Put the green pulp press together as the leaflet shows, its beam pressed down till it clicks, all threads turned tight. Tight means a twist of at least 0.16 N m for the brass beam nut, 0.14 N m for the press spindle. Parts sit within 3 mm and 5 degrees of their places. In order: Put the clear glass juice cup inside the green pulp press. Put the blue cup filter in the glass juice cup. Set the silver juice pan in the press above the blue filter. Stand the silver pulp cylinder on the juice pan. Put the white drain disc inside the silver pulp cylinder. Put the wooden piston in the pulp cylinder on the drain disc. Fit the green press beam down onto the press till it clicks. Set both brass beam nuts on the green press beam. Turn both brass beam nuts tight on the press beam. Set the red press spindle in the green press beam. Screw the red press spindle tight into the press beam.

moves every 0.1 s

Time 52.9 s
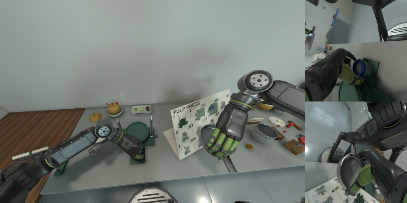C543 R562598294485598508457500410096t515479618i521613620m504613622r488609621l472606601e628562263 L479644301519595526418501557045t515494624i515411625m506456565r490458557l478459552e391607262

Lt500507500i500495500m500501507r500501504l500501503
Lt500501500i500501500m500500506r500501503l501502506
L499494499m500500505r500500502
L499485499r500500502l500500503
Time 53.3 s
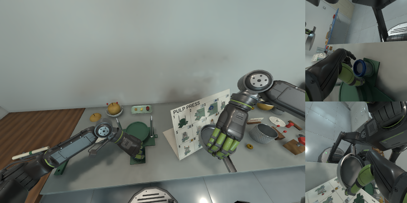C543 R562598294485598508457500410096t515479618i521613620m504613622r488609621l472606601e628562263 L479642301519595526418500557049t515497624i515410625m506457573r490459562l479461558e391607262

L499480499r500500502l500500502
L500479499r500500502
L499484499r500500502
L499492499r500500502
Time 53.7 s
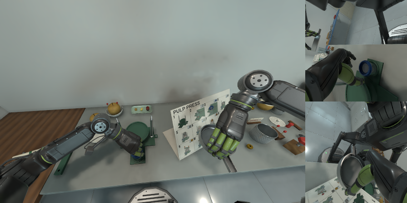C543 R562598294485598508457500410096t515479618i521613620m504613622r488609621l472606601e628562263 L478635301519595526418500557049t515497624i515410625m506457574r490459564l478461559e391604265

hold
Lr500501501
Lr500501501
hold
Re501495500
Re500491499 Le500499500
